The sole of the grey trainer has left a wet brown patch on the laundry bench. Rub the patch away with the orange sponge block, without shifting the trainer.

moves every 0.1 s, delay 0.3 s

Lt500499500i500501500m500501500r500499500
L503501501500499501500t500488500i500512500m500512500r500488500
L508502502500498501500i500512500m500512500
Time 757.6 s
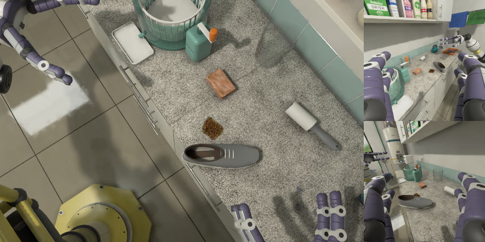C575 R566685245487507599599511512202t529383735i529616735m471616735r471384735e542762086 L433666354596507475474508404201t529617735i529383734m471383734r471617734e313771368

L518504504499496503500t500489500i500511500m500511500r500489500
L528507507498494505500t500494500i500511500m500511500r500489500
L537511508498492507500t500495500i500511500m500511500r500489500
L544515507498490508500t500495500i500511500m500511500r500489500e508477517
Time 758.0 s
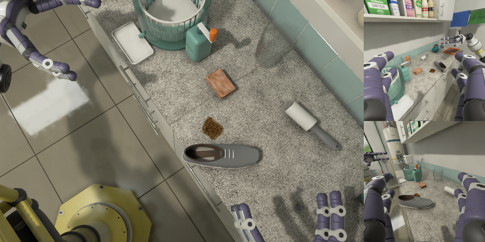C575 R565685245487507599599511512202t529383735i529616735m471616735r471384735e542762086 L437667355597509477477507403183t529605735i529396735m471396735r471605735e313769370

L547518505498488509500t500493500i500511500m500511500r500489500e515476518
L548521502497488509500t500492500i500511500m500511500r500489500e522478516
L546522499498488508500t500492500i500511500m500511500r500489500e531481513
L545525496498488509500t500492500i500511500m500511500r500489500
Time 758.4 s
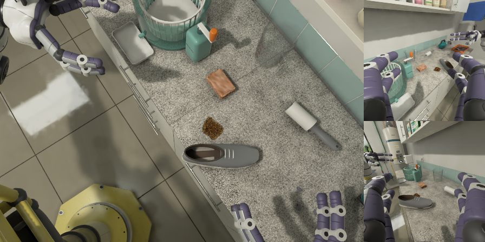C575 R566685245487507599599511512202t529383735i529616735m471616735r471384735e542762086 L455673358597521489489501401163t529597735i529409735m471409735r471591735e316759377

L545526492498488509500t500492500i500510500m500510500r500490500
L544527489497487509500t500491500i500505500m500505500r500495500
L543528487497487510500t500491500i500503500m500503500r500497500e559489502
L542530485497488510500t500495500i500501500m500501500r500499500e564489497
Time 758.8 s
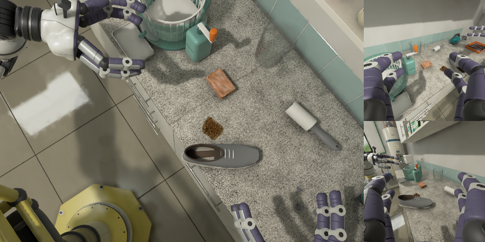C575 R565685246487507599599511512202t529383735i529616735m471616735r471384735e542762086 L474684357594533505506497400139t529587735i529422735m471422735r471578735e332751382

L541530483497488511500t500496500i500512500m500512500r500488500e565489494
L540531482497488511500t500497500i500501500m500501500r500499500e565488490
L541531481497488511500t500494500i500507500m500507500r500493500e557477494
L540532481498488511500t500497500i500495500m500495500r500505500e545461501
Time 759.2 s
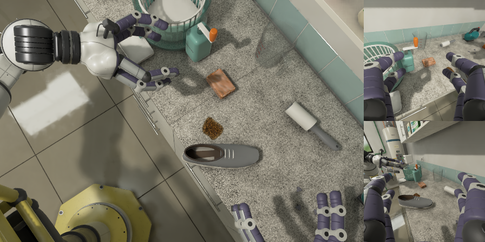C575 R565685245487507599599511512202t529383735i529616735m471616735r471384735e542762086 L491697353586547520525495403126t529579735i529426735m471426735r471574735e357747381

L539532484497487511500e539449505
L539533486497488511500e538445502
L538534490496489511500e535449499
L534531495496491509500e528457497
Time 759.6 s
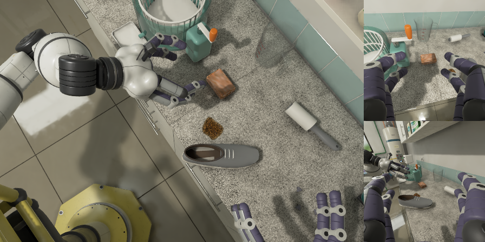C575 R566685245487507599599511512202t529383735i529616735m471616735r471384735e542762086 L508711346572560534544497410120t529574735i529428735m471428735r471572735e378733380

L529526500497495506500e518466498
L523521505e504485501
L515515506e498499501
L509510505
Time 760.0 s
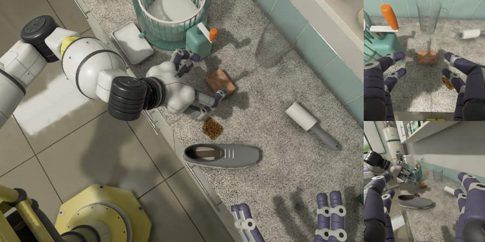C575 R566685245487507599599511512202t529383735i529616735m471616735r471384735e542762086 L522725344558570542558501419122t529574735i529426735m471426735r471574735e392714379

L505505503
hold
hold
hold
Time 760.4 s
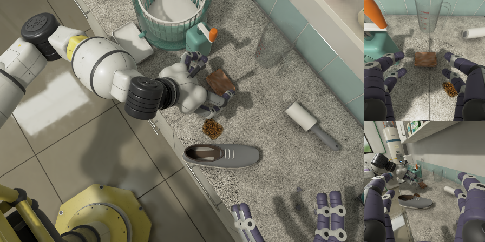C575 R566685245487507599599511512202t529383735i529616735m471616735r471384735e542762086 L527730346558571541557501418122t529574735i529426735m471426735r471574735e392714379

Lt500499500i500501500m500501500r500499500
L503502501t500497500i500504500m500504500r500496500
L506505503t500488499i500517499m500517499r500483499
L511510506499501501500t500496500i500506500m500506500r500494500
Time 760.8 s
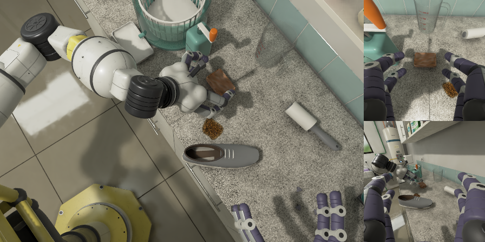C575 R566685245487507599599511512202t529383735i529616735m471616735r471384735e542762086 L527729346558570540557500418122t529574735i529426735m471426735r471574735e391714379

L514513509t500485498i500520498m500520498r500480498
L516515510499501501500t500504500i500493500m500493500r500507500
L515516510
L513514508
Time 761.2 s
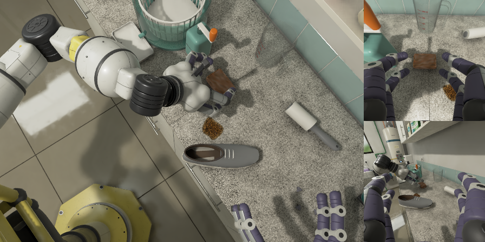C575 R566685245487507599599511512202t529383735i529616735m471616735r471384735e542762086 L530732348558571539556500417104t529567735i529437734m471437734r471563734e392715378

L509512506
L506509504
L503506502
L502503501
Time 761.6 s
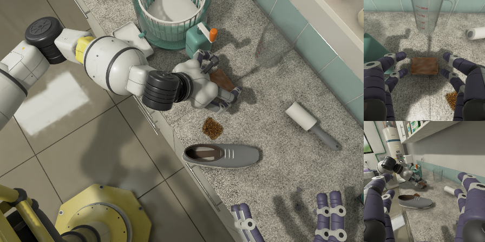C575 R566685245487507599599511512202t529383735i529616735m471616735r471384735e542762086 L537739352557572539556500417113t529570734i529431734m471431734r471569734e393717377

hold
L500500500
hold
Lt500494500i500506500m500506500r500494500
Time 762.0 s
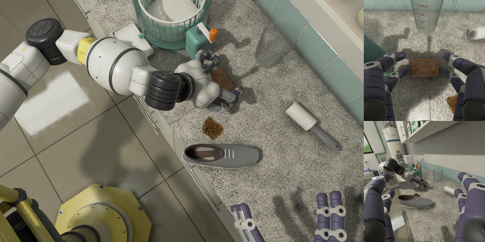C575 R566685245487507599599511512202t529383735i529616735m471616735r471384735e542762086 L538741352558572539556500417113t529570734i529430734m471430734r471570734e393718377

L501502501t500488500i500512500m500512500r500488500
L502503502t500488500i500512500m500512500r500488500
L502503501t500488500i500512500m500512500r500488500
Lt500499500i500501500m500501500r500499500
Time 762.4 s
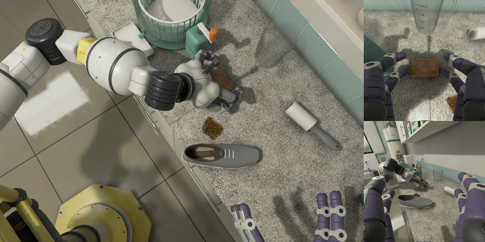C575 R566685245487507599599511512202t529383735i529616735m471616735r471384735e542762086 L538741352558572539556500417103t529564734i529435734m471435734r471565734e393718377

Lt500493499i500510499m500512499r500489499
Lt500495500i500504500m500505500r500495500
Lt500495500
L500499500i500502500m500505500r500495500
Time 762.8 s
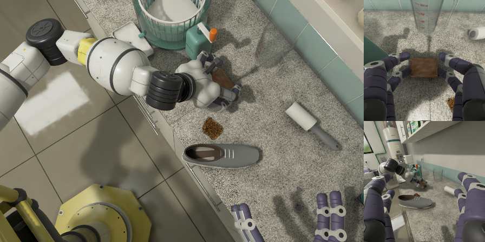C575 R566685245487507599599511512202t529383735i529616735m471616735r471384735e542762086 L538742353558572539556500417085t529556734i529444734m471442734r471558734e393718377

L498495499i500501500m500505500r500495500
L495491497500501500500
L493490495500506500500t500492499i500511498m500512498r500488498
L493491495500512500500t500499500i500501500m500504500r500496500
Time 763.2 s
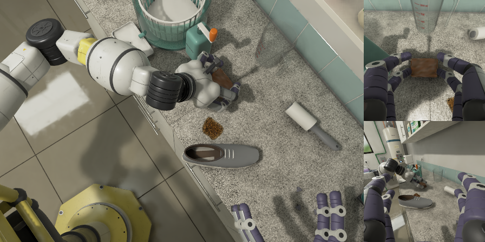C575 R566685245487507599599511512202t529383735i529616735m471616735r471384735e542762086 L538741352558572539556500417075t529550734i529449734m471446735r471554735e393718377

L492494496500516500500t500493499i500510499m500512498r500488498
L490495494499519500500t500504500i500495501m500501500r500499500
L489497493499519500500t500503501i500496501m500501500
L489498493499520500500t500505501
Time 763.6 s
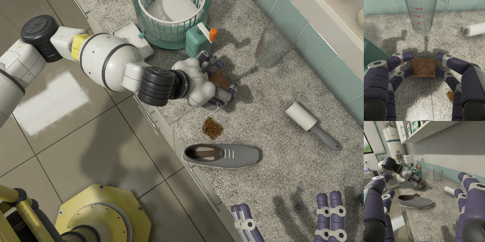C575 R566685245487507599599511512202t529383735i529616735m471616735r471384735e542762086 L535737350563572531543501410067t529547734i529454734m471449735r471551735e387717381

L489499493499520500500
L488499494499520500500
L488500493499520500500m500503500r500497500
L489501493499520500500m500504500
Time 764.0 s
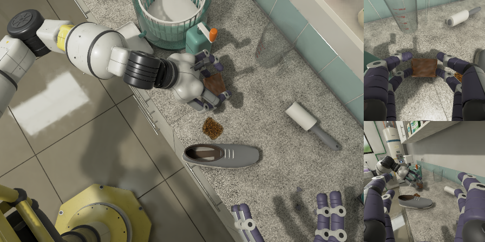C575 R566685245487507599599511512202t529383735i529616735m471616735r471384735e542762086 L531736346568572515520501402073t529550735i529451734m471448735r471552735e378717385

L489500494498519500500r500496500
L489499494498519500500m500505499r500495500
L489499494499520500500m500505499
L489498494499520500500m500505499r500495500
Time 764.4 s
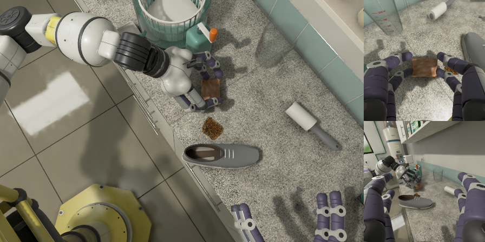C575 R566685245487507599599511512202t529383735i529616735m471616735r471384735e542762086 L526736342569572492488501401074t529550735i529451734m471448735r471552735e366718389

L489498494499519500500m500505499r500495499
L489497495499519501500r500495499
L489497495499519501500m500505499r500495499
L490497494500519500500m500505499r500495499
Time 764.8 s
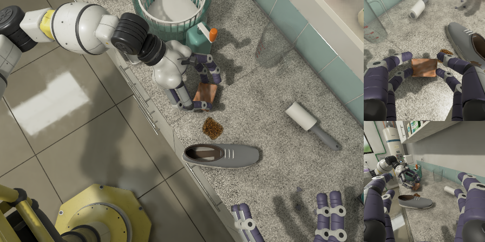C575 R566685245487507599599511512202t529383735i529616735m471616735r471384735e542762086 L521735338564572473461501408074t529550735i529450734m471449735r471551735e361719389

L490497494500519500500
L491497495500518501500
L492498495499515501500
L493499495500512501500
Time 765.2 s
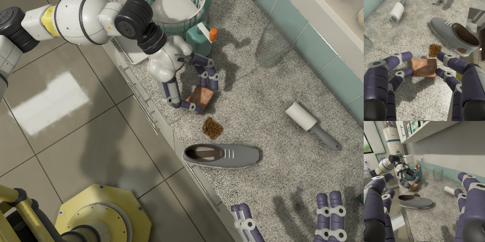C575 R566685245487507599599511512202t529383735i529616735m471616735r471384735e542762086 L516734336556572458439501421074t529550735i529450734m471450734r471550735e362720389

L495500497500508501500
L498499498500505501500
Lr500495499
L500500500m500505500
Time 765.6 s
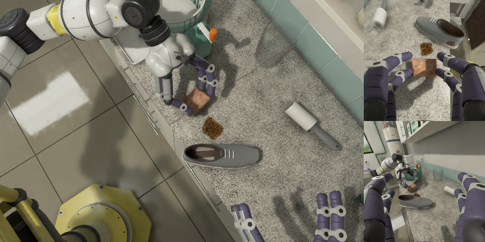C575 R566685245487507599599511512202t529383735i529616735m471616735r471384735e542762086 L512733333545572447423500436074t529550735i529450734m471450734r471550735e367720388

L500500500500500500500
hold
L500500500r500496499
hold
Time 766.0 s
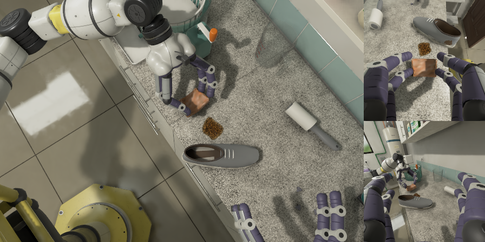C575 R566685245487507599599511512202t529383735i529616735m471616735r471384735e542762086 L512733333543572446422500437074t529550735i529450734m471450735r471550735e368720388

L504502498m500504499
L510503495
L519506490
L525508486500501500500
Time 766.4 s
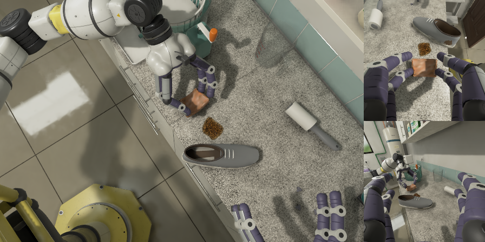C575 R565685245487507599599511512202t529383735i529616735m471616735r471384735e542762086 L513733333544572446422500437074t529550735i529450734m471451735r471549734e368720387

L528510484
L530512482500501499500m500503499r500497499
L529512481
L528513481500500498500r500497500
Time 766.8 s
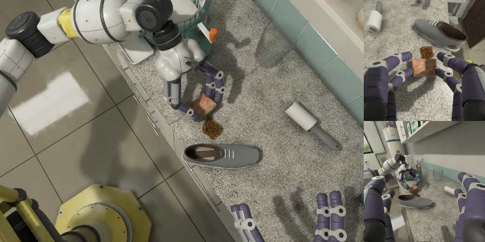C575 R566685245487507599599511512202t529383735i529616735m471616735r471384735e542762085 L522736327542572444421499439074t529550735i529450734m471451735r471549734e378721384

L521511484
L513509487
L501506493
L490504495
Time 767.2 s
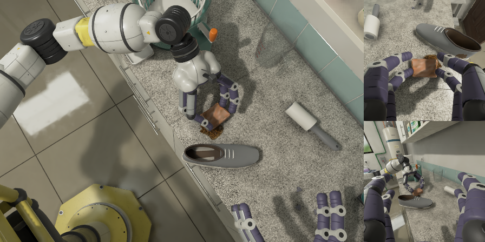C575 R566685245487507599599511512202t529383735i529616735m471616735r471384735e542762086 L532741320542571443420499440074t529550735i529450734m471450734r471551734e386722380

L479502497
L474501496499500500500
L477501496
L485502496m500506500
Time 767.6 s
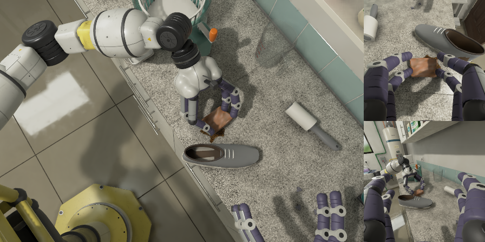C575 R566685245487507599599511512202t529383735i529616735m471616735r471384735e542762085 L530742317543571445421501439074t529550735i529450734m471449734r471550735e385724380

L500502495
L514502495
L527502494
L532502494m500506499
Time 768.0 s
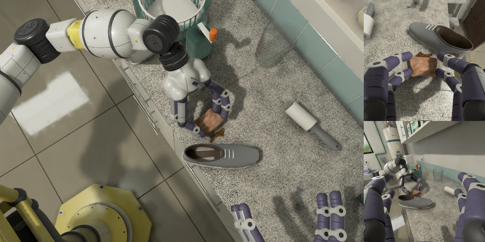C575 R565685245487507599599511512202t529383735i529616735m471616735r471384735e542762086 L525742316544571444421501439074t529550735i529450734m471449735r471550735e380726382

L529502496r500495499
L521501498
L506501499m500504500r500494499
L492501498r500493499
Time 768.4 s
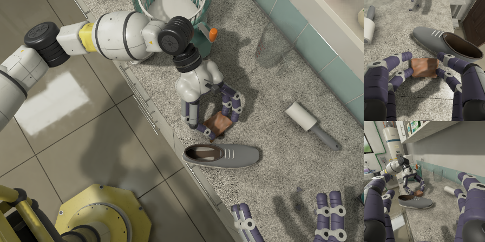C575 R566685245487507599599511512202t529383735i529616735m471616735r471384735e542762085 L536742313542571443420499440074t529550735i529450734m471451734r471552735e391724377

L480501498m500503500
L474501497
L475501498
L482502498
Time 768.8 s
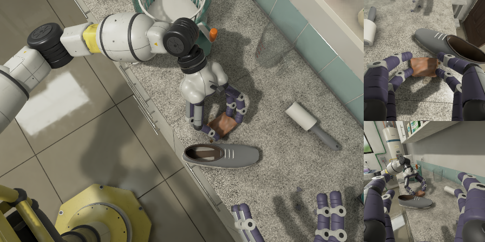C575 R566685245487507599599511512202t529383735i529616735m471616735r471384735e542762086 L535742313543571444420500439074t529550735i529450734m471450735r471549734e390724377

L496502500
L509502501m500506499r500496500
L519501503
L525502503r500496500
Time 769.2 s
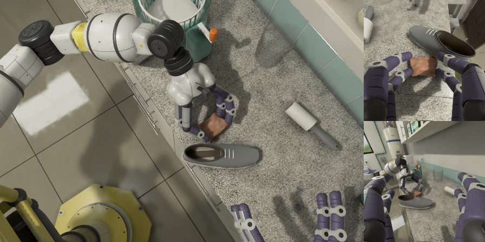C575 R565685245487507599599511512202t529383735i529616735m471616735r471384735e542762086 L528742312544571444421501439074t529550735i529450734m471449735r471549734e383726380

L524502502
L517501501
L504501501
L491501499m500503499
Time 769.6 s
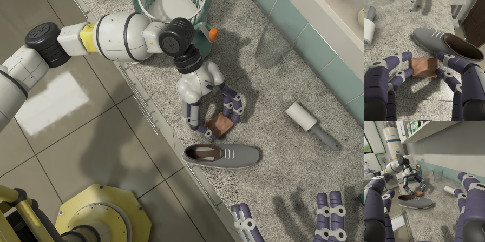C575 R566685245487507599599511512202t529383735i529616735m471616735r471384735e542762085 L537742313542571443420499440074t529550735i529450734m471451734r471551735e392724376

L480501498
L474501497
L475501498r500495499
L480501500
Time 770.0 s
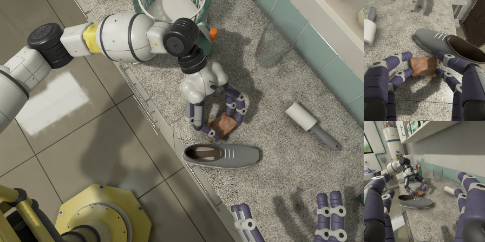C575 R566685245487507599599511512202t529383735i529616735m471616735r471384735e542762086 L535742313543571444420500439074t529550735i529450734m471449734r471550735e390724377

L484500511r500496499
L484498522m500506500
L481492532500501501500
L478487534
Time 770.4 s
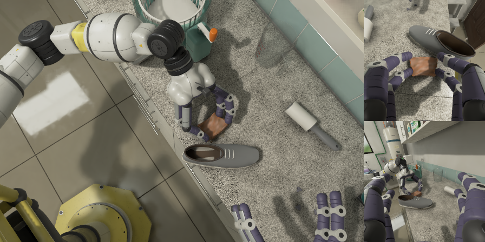C575 R566685245487507599599511512202t529383735i529616735m471616735r471384735e542762086 L527742312544571444421501439074t529550735i529450734m471449734r471549735e383726380

L479482530r500497499
L483483522501500502500
L489486514m500504499
L493491507
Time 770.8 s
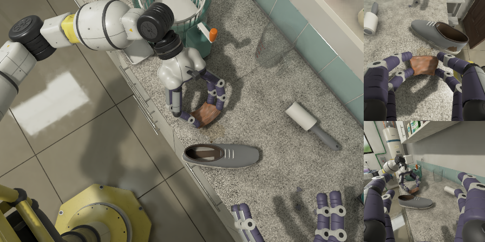C575 R565685245487507599599511512202t529383735i529616735m471616735r471384735e542762086 L519738325543571444421501439074t529550735i529450734m471451735r471549735e375724384

L497496503
Lm500503499
Lr500497499
Lm500502499
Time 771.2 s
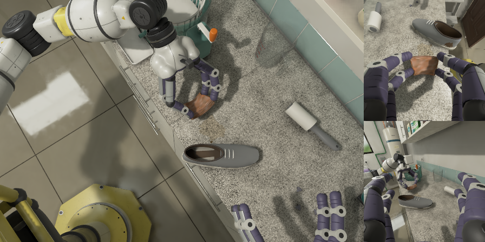C575 R566685245487507599599511512202t529383735i529616735m471616735r471384735e542762085 L515733331543572445421500439074t529550735i529450734m471451735r471549734e371721386

hold
L501503497r500498500
L502507492
L505514485499499500500m500503500
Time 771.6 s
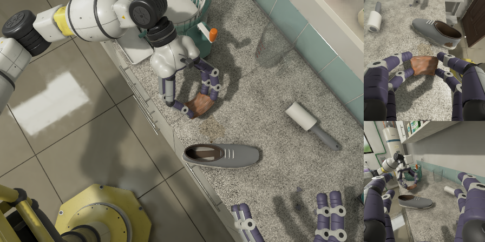C575 R566685245487507599599511512202t529383735i529616735m471616735r471384735e542762086 L515733331542572445421500439074t529550735i529450734m471451734r471550734e372720386

L508518480499499499500
L509518480499499499500r500497500
L508514485499499499500m500503500
L509508490497498497500
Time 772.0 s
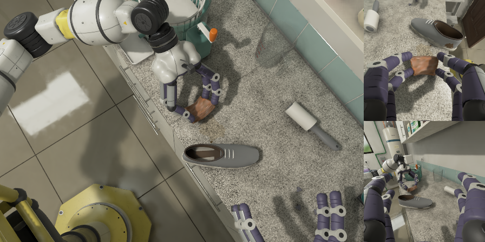C575 R566685245487507599599511512202t529383735i529616735m471616735r471384735e542762086 L517738325543571445421500438074t529550735i529450734m471450734r471550734e373724385

L510507491495498496500r500496500
L512506491494498495500
L513504490494499495500
L513502490495499495500r500495499
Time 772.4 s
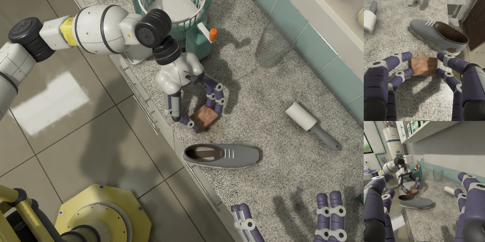C575 R565685245487507599599511512202t529383735i529616735m471616735r471384735e542762086 L521742320546568443423500437074t529550735i529450734m471449735r471551735e373728384

L512501492496500496500
L509499494497500497500r500494499
L507497495
L503496497m500504499
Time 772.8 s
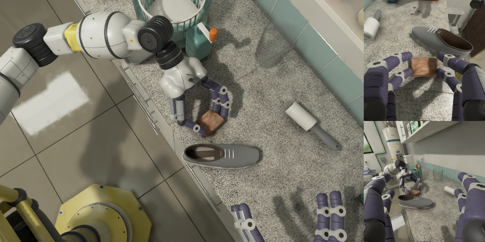C575 R566685245487507599599511512202t529383735i529616735m471616735r471384735e542762085 L526742316550562440423500436074t529550735i529450734m471449735r471551735e375733381

L501495498
hold
Lm500504499
hold
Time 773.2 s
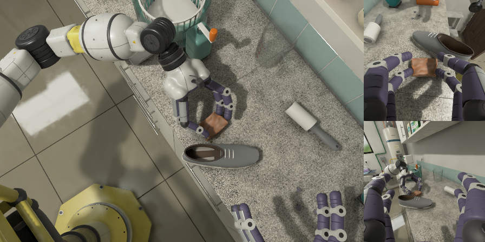C575 R566685245487507599599511512202t529383735i529616735m471616735r471384735e542762086 L528740314551560439423500436074t529550735i529450734m471450735r471550734e376733381

Lm500504500
L501500500
L504500498
L508499495
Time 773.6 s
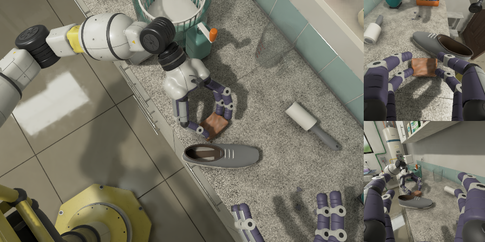C575 R566685245487507599599511512202t529383735i529616735m471616735r471384735e542762086 L528740314551560439423500436074t529550735i529450734m471450734r471550734e376733381

L509500493
L509502494
L505505496
L502507499
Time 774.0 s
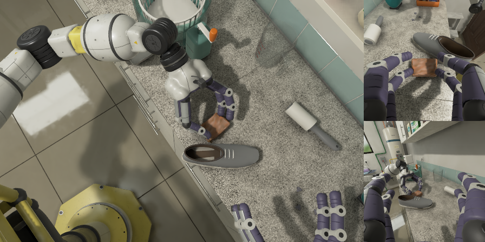C575 R566685245487507599599511512202t529383735i529616735m471616735r471384735e542762085 L530740313551560438423500436074t529550735i529450734m471450735r471550734e379733380

L498506500
L496504500
L494503499m500504499r500496500
L494502499
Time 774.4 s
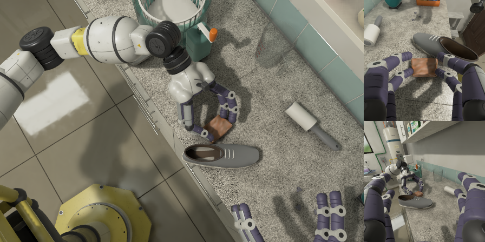C575 R565685245487507599599511512202t529383735i529616735m471616735r471384735e542762086 L531742312551560439423500436074t529550735i529450734m471450735r471550734e379734379

L500502499
L507501501
L512502501
L511501501m500505499
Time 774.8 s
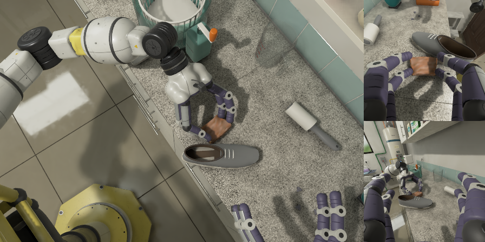C575 R565685245487507599599511512202t529383735i529616735m471616735r471384735e542762086 L529742312552560439423501436074t529550735i529450734m471449735r471549735e378734380

L503501500m500505500
L494501500m500504500
L489501499
L489502499r500496499
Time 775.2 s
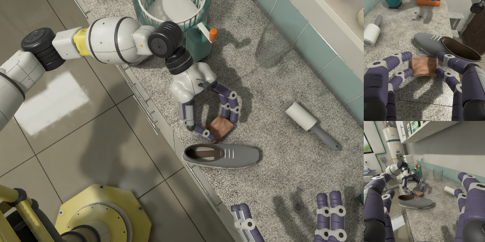C575 R566685245487507599599511512202t529383735i529616735m471616735r471384735e542762085 L533742312551560438423500436074t529550735i529450734m471451734r471550735e381734379

L496501499
L504500500
L506495501501500502500
L502489503503498503500
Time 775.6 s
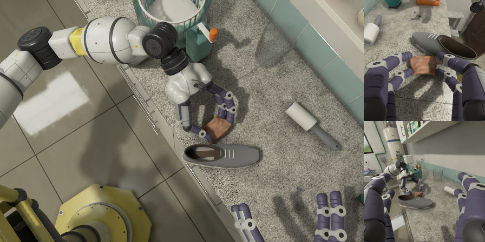C575 R565685245487507599599511512202t529383735i529616735m471616735r471384735e542762086 L529742312552560439423501436074t529550735i529450734m471450735r471549735e377735380

L494480509505497504500
L485476517506497505500
L478480524505497505500r500497499
L473489527504497504500
